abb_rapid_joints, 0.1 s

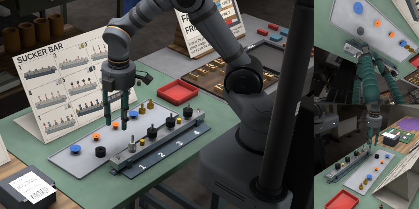R joints 30 -62 31 106 -14 52 -59, 502 112 130, -1 -1 -100, 98 -21 0, 46. Torso joints 823. Camera -469 1064 1046, 55 -64 -53, -74 -67 5
MoveAbsJ [29.9,-62.1,30.8,105.6,-14.0,51.6,-59.0], vmax, fine, tool0;
g_MoveTo 46.1;
Set_torso [823.1];

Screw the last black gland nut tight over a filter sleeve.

MoveAbsJ [28.5,-61.2,32.8,103.3,-13.7,51.3,-67.4], vmax, fine, tool0;
